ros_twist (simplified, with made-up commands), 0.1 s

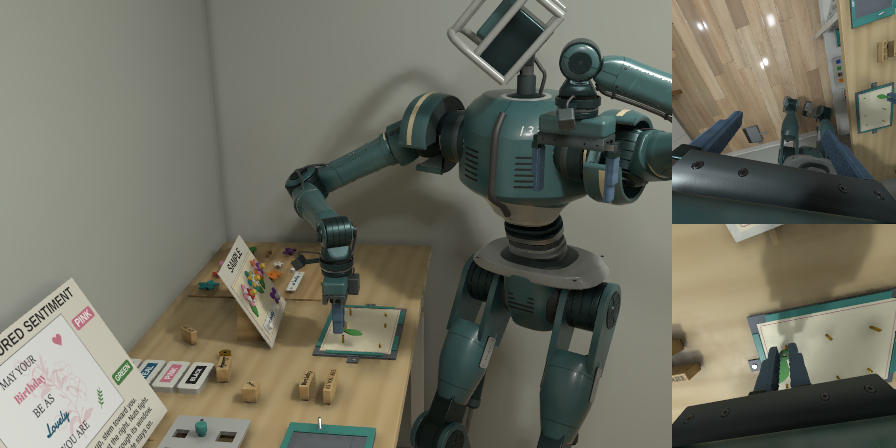R 383 -227 51, -1 -1 -100, -84 -54 2, 14. L 319 239 408, 0 0 -100, 0 -100 0, 110. Base. Camera 1506 762 790, -71 -62 -33, -65 76 -4

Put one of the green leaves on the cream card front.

right_twist: {linear: {x: 0.001, y: 0.009, z: -0.016}, angular: {x: 0.00, y: 0.00, z: 0.00}}
right_gripper: {position: 0.010}
left_twist: {linear: {x: 0.000, y: 0.000, z: 0.000}, angular: {x: 0.00, y: 0.00, z: 0.00}}
left_gripper: {position: 0.110}
cmd_vel: {linear: {x: 0.000, y: 0.000}, angular: {z: 0.00}}
